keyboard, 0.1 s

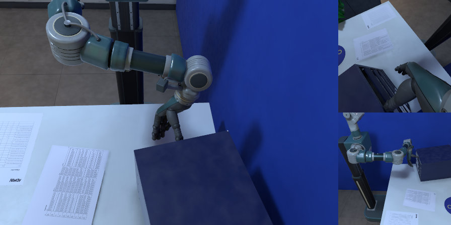R 39 671 400, 5 72 -69, -60 58 56, 96, tips 15 -11 123, 21 106 124, 4 106 125, -13 107 122, -28 104 102. Camera 885, 5 80 60, 100 -6 0

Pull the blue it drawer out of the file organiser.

> d1 f1 s3
